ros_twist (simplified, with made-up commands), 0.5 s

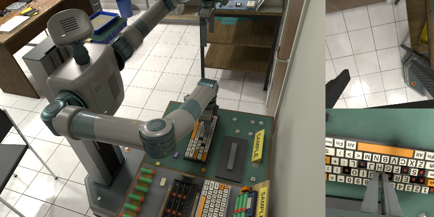R 561 72 47, 0 0 -100, -4 100 0, 7. L 445 507 266, 0 0 -100, 0 -100 0, 128. Base. Camera 768 -665 972, -35 62 -70, 92 38 -13

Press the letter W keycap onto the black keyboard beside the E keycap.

right_twist: {linear: {x: 0.173, y: -0.125, z: 0.024}, angular: {x: 0.00, y: -0.22, z: -0.01}}
right_gripper: {position: 0.024}
left_twist: {linear: {x: -0.002, y: -0.001, z: 0.001}, angular: {x: 0.00, y: 0.00, z: 0.00}}
left_gripper: {position: 0.128}
cmd_vel: {linear: {x: 0.000, y: 0.000}, angular: {z: 0.000}}
